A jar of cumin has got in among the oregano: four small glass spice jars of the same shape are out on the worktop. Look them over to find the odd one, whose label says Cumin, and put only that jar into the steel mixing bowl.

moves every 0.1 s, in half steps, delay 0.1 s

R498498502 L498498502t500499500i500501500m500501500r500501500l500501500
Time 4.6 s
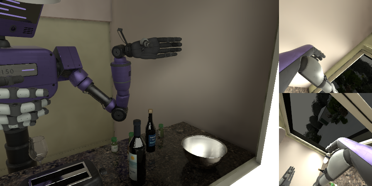C513 R408529393566501575574515435168t526482716i537682718m507683719r478684713l451681680e243605348 L535492513550500413414512450168t526518716i537318718m507317719r478316713l451319680e458616579

L498500498502502500500t500491501i500509501m500509500r500509500l500506504
L497506490504504500500t500488501i500514501m500512500r500512500l500508504
L496514480510506499500t500485501i500513500m500512500r500512500
L497520470514508496500t500487500i500511500m500512500r500512500
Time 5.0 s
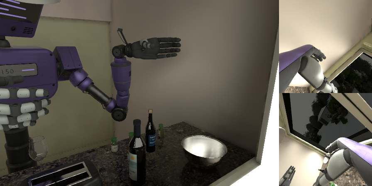C513 R408529393566501575575515435168t526482716i537682718m507683719r478684713l451681680e243605348 L534494511548503412413514452152t527507717i537331720m507327719r478327713l451326684e458616580

L493528458518510496500t500488500i500512500m500512500r500512500l500501501
L488536449524514497500t500488500i500512500m500512500r500512500l500501501
L481540442528516497500t500494500i500510500m500512500r500512500l501504502
L477544436530518495500t500496500i500505500m500505500r500505500l501509504e504488534
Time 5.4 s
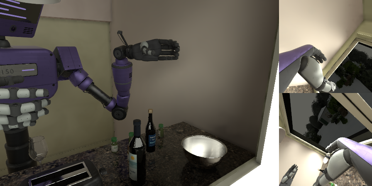C513 R408529393566501575574515435168t526482716i537682718m507683719r478684713l451681680e243605348 L532502500540516410410523464120t527491718i537346719m507343719r478342713l451328685e458616585

L475546436530518495500t500501500i500501500m499500500r500504500l501510504e506486536
L473550437530518495500t500494500i500503500m500501500l500513504
L467550437532520496500t500497500i500501500m500503500l500501501
L465550440532520496500t500495500i500503500m500502500l500504501
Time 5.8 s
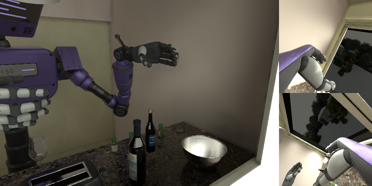C513 R408529393566501575574515435168t526482716i537682718m507683719r478684713l451681680e243604348 L526515485530536412407533483112t527487718i537350719m507347719r478348713l452343690e460612594

L463550442532520494500t500501500i500499500m500501500
L461552442530520495500m500501500
L461552444530520497500
L459552444530520497500
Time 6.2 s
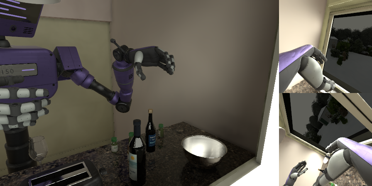C513 R408529393566501575574515435168t526482716i537682718m507683719r478684713l451681680e243605348 L518528472519556419408539505111t527487718i537350719m507349719r478348713l452345691e464605599

L457552444530520497500
L458554446530520495500
L458556448530520495500
L456558449530520497500
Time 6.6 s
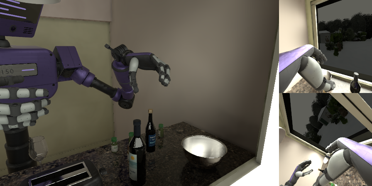C513 R408529393566501575574515435168t526482716i537682718m507683719r478684713l451681680e243605348 L509540462512572431411538524111t527487718i537350719m507349719r478348713l452345691e470597598

L456560451530520495500
L456562453530520495500
L457566457530520497500
L457566459530520497500
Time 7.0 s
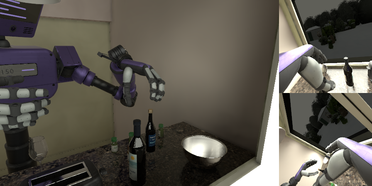C513 R408529393566501575574515435168t526482716i537682718m507683719r478684713l451681680e243605348 L500556452507586449417533546111t527487718i537350719m507349719r478348713l452345691e476591591

L459570460528518495500
L462574464528518495500
L467574472528518495500
L469572477526518497500
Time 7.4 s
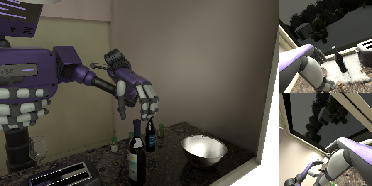C513 R408529393566501575574515435168t526482716i537682718m507683719r478684713l451681680e243605348 L490575444505596474427521565111t527487718i537350719m507349719r478348713l452345691e478588581

L476564485522516498500
L483554490518514498500
L489540495512510499500
L494526497508506497500
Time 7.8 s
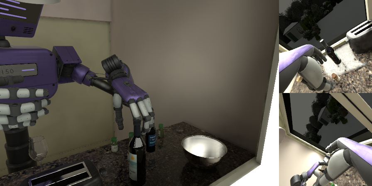C513 R408529393566501575574515435168t526482716i537682718m507683719r478684713l451681680e243604348 L486590441505599491436510576111t527487718i537350719m507349719r478348713l452345691e479588574

L496512500504504498500
hold
L498498502
hold
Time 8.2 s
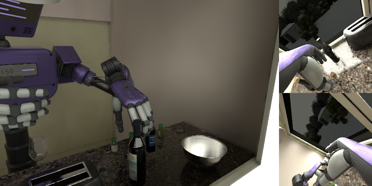C513 R408529393566501575575515435168t526482716i537682718m507683719r478684713l451681680e243604348 L486593441506600494438509578111t527487718i537350719m507349719r478348713l452345691e478588573

hold
hold
hold
L496496504
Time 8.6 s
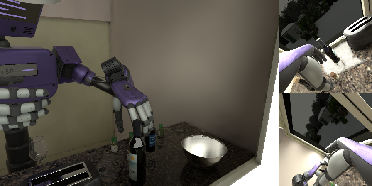C513 R408529393566501575575515435168t526482716i537682718m507683719r478684713l451681680e243604348 L486593441506600493438509578111t527487718i537350719m507349719r478348713l452345691e478588574

hold
hold
hold
Lt500499500i500501500m500501500r500501500l500501500
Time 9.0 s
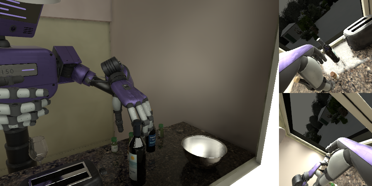C513 R408529393566501575574515435168t526482716i537682718m507683719r478684713l451681680e243604348 L486593442506600493438509578111t527487718i537350719m507349719r478348713l452345691e478588574

L498504500t500491500i500509500m500509500r500509500l500510500
L496512502t500488500i500512500m500512500r500512500l500513500
L496526502t500489500i500512500m500512500r500512500l500512500
L496536502t500490500i500512500m500512500r500512500l500512500
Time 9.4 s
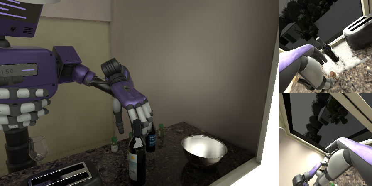C513 R408529393566501575574515435168t526482716i537682718m507683719r478684713l451681680e243604348 L485594442506600493438509578095t527479718i537358719m507358719r478357713l452355691e478589574

L498542500t499491500i500512500m500512500r500512500l500512500
L498544500t499491500i500512500m500512500r500512500l500512500
L498538500t500491500i500512500m500512500r500512500l500512500
L498532500t500490500i500512500m500512500r500512500l500512500
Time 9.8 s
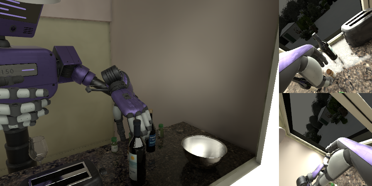C513 R408529393566501575574515435168t526482716i537682718m507683719r478684713l451681680e243604348 L485605441506600494438508578064t526466718i537376720m507375719r478374713l452373691e475593578

L500522500t500490500i500512500m500512500r500512500l500512500
L500514502t500489500i500513500m500512500r500512500l500512500
L498506502t500489500i500513500m500512500r500512500l500512500
Lt500488500i500512500m500513500r500512500l500510500
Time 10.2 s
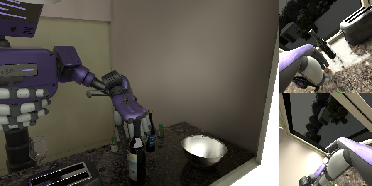C513 R408529393566501575574515435168t526482716i537682718m507683719r478684713l451681680e243604348 L486610441506600493438509578035t526453718i537392720m507391720r478390713l452389691e474596580

Lt500488500i500506500m500506500r500505500l500505500
Lt500496500m500501500r500505500l500504500
Lt501493497i500505498m500502498r500506500l500504500
Lt501485495i499510496m500506497
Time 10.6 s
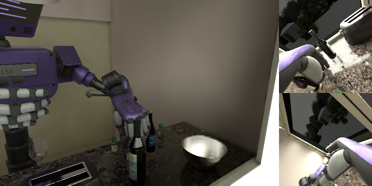C513 R408529393566501575575515435168t526482716i537682718m507683719r478684713l451681680e243604348 L485610441506600493438509578021t527445719i537398720m507397720r478400713l452398691e474596581

Lt501485495
Lt501484496i499510497m501507498l500502500
Lr500502500l500502500
Li500510497
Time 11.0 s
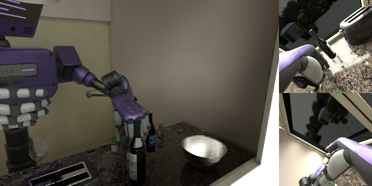C513 R408529393566501575575515435168t526482716i537682718m507683719r478684713l451681680e243604348 L485610441506600493438509578019t527444717i536400719m507398720r478404713l452401691e474596581

L498490502
L498480500
L500464498t500483495
L500450498500498500500t500481495i499511497m500507497e516478466
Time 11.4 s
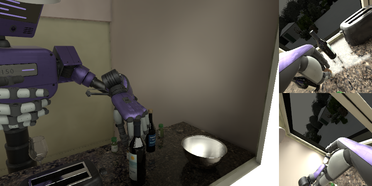C513 R408529393566501575575515435168t526482716i537682718m507683719r478684713l451681680e243604348 L485607441506600493438509578019t527444718i537401720m507399720r478406713l452402691e474595580

L503432494t501479494i499511496m500508496
L507418487t501479494m501509496
L520408478m501511495
L535408472t500481494i499507498
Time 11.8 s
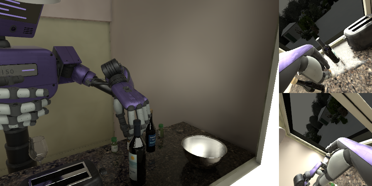C513 R408529393566501575574515435168t526482716i537682718m507683719r478684713l451681680e243605348 L487592439506600493437509577014t528441717i537406718m507397721r478406713l452402691e478589573

L555416468500498500500
L571430468
L583446470498498498500t499483495i499505498m501513494
L592458477496496496500
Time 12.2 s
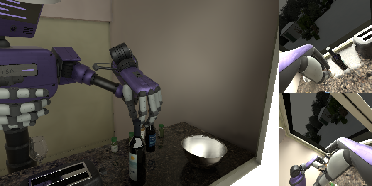C513 R408529393566501575574515435168t526482716i537682718m507683719r478684713l451681680e243605348 L498577432504600495436507577013t528440717i537406718m506396721r478406713l452402691e483578560

L598470481
L601478485493496495500
L604486490
L606494496495494494500t498483494i500505498m501513494
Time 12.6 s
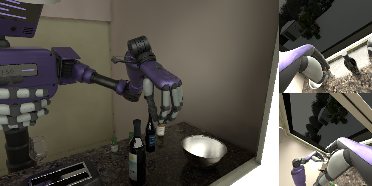C513 R408529393566501575574515435168t526482716i537682718m507683719r478684713l451681680e243605348 L522569426503600496435505576013t528441717i536406718m506397720r478406713l452402691e485569554

L607502502
L605508506493494493500
L604518512e500496502
L601528521
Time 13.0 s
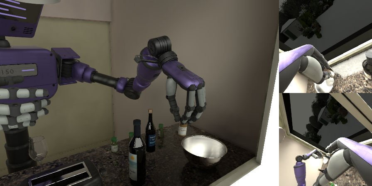C513 R408529393566501575574515435168t526482716i537682718m507683719r478684713l451681680e243605348 L543570426502600496434504575013t528441716i537406718m506397720r478406713l452402691e486564551

L588542528t497483495i500504499m502514494
L570558532495494493500
L548564529
L523560522
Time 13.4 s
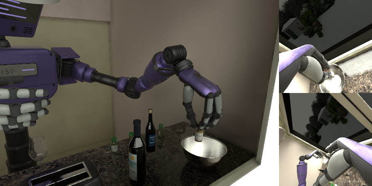C513 R408529393566501575574515435168t526482716i537682718m507683719r478684713l451681680e242604348 L564580431503600495433506574013t528441717i537407718m507397720r478406713l452402691e487563554

L506550515
L499538510
L498522504500498496500
L498508502
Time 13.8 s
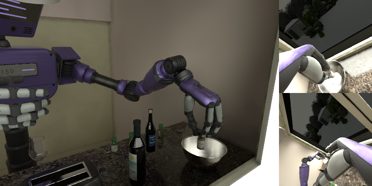C513 R408529393566501575575515435168t526482716i537682718m507683719r478684713l451681680e243604348 L566591433505600494432508573013t528441717i537407718m507397720r478406713l452402691e485570560

hold
hold
hold
Lt496483495i499503499m501515493
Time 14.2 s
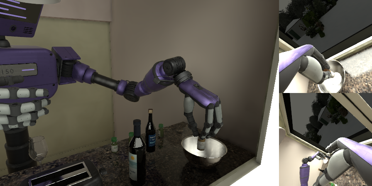C513 R408529393566501575574515435168t526482716i537682718m507683719r478684713l451681680e242604348 L566591433506600494432509573013t528441717i537407718m507397720r478406713l452402691e485571560

hold
hold
hold
hold
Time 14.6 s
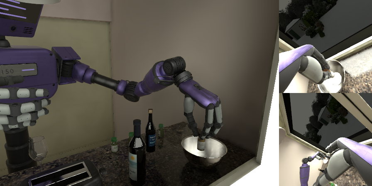C513 R408529393566501575574515435168t526482716i537682718m507683719r478684713l451681680e243604348 L566591433506600494432509573014t527442717i536407718m507397720r478406713l452402691e485571560

L498506500
L498514500
L500530500
L500540502
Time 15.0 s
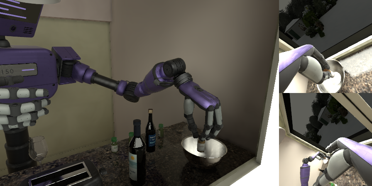C513 R408529393566501575574515435168t526482716i537682718m507683719r478684713l451681680e243604348 L566594433506600494432509573014t527442717i536407718m507397720r478406713l452402691e485572560

L498546502
L498546502
L498538502i500501499m501516492
L498528500
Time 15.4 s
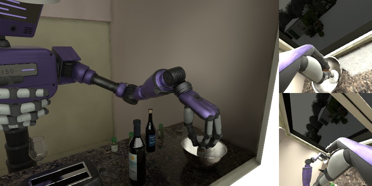C513 R408529393566501575574515435168t526482716i537682718m507683719r478684713l451681680e243604348 L567605433506600494432508573014t527442717i536407718m507397720r478406713l452402691e483577562

L498518502
L498510502
L498502502
hold
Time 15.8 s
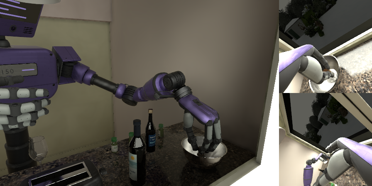C513 R408529393566501575574515435168t526482716i537682718m507683719r478684713l451681680e243604348 L567609433506600494432509573014t527442717i537407718m507397720r478406713l452402691e482579563

hold
hold
Lt498491498i500501500m500508497
L498496502t500501500i500501500m500501500
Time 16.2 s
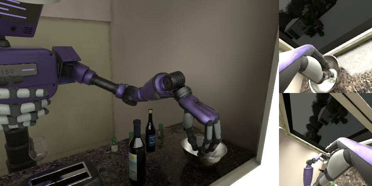C513 R408529393566501575574515435168t526482716i537682718m507683719r478684713l451681680e243604348 L567609433506600494432509573014t527442717i537407718m507397720r478406713l452402691e482580563

L498494502t500501500i500498500m500499500r500498500l500498500
L498492502t500502500i500497500m501497500r500497500l500497500
L498486500t500503499i500495500m500496499r500495500l500495500
L498476500t500507500i500488501m500492499r500488500l500489500
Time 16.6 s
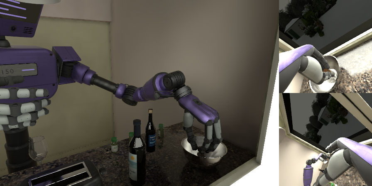C513 R408529393566501575574515435168t526482716i537682718m507683719r478684713l451681680e243604348 L567608433506600494432509573019t527444717i537405718m507393721r478404713l452400691e482579563

L500462502t500515500i500474501m500484499r500482499l500484500e509476473
L500452502t500521501m500482499r500477500l500480501
L504438502t500519501i500476501m500482500r500474500l499475500
L508426499t500510501r500484500l501482500
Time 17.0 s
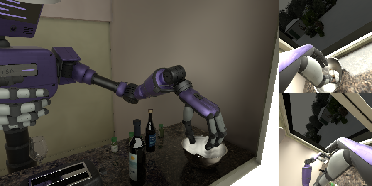C513 R408529393566501575574515435168t526482716i537682718m507683719r478684713l451681680e243605348 L567600433506600494432509573060t526463717i537379719m507375719r478380713l451378692e484576562

L516416500t500503500m500495500r500490500l501489499
L524414499r500497500
L530420499500500500500
L532430498
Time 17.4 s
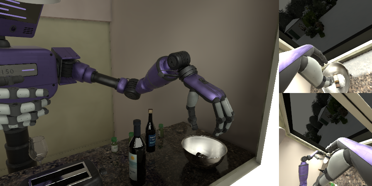C513 R408529393566501575574515435168t526482716i537682718m507683719r478684713l451681680e243605348 L572582432505600494432508573076t526469718i537367719m507367719r478366713l452363691e486566556

L530446499
L528458499
L522472500
L514482500
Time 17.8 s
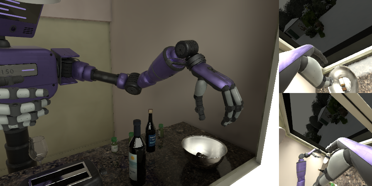C513 R408529393566501575574515435168t526482716i537682718m507683719r478684713l451681680e243605348 L579571431504600495432507573076t526469718i537367719m507367719r478366713l452363691e488555548

L504492502
hold
hold
hold
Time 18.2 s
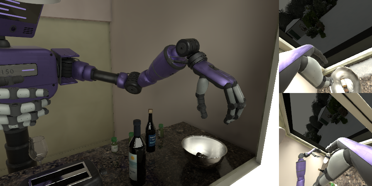C513 R408529393566501575575515435168t526482716i537682718m507683719r478684713l451681680e243605348 L580570431505600494432508573076t526469718i537367719m507367719r478366713l452363691e488553548

hold
hold
hold
hold
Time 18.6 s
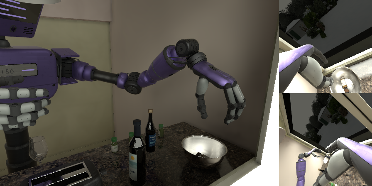C513 R408529393566501575575515435168t526482716i537682718m507683719r478684713l451681680e243605348 L580570431506600494432508573076t526469718i537367719m507367719r478366713l452363691e488554548

hold
hold
hold
hold
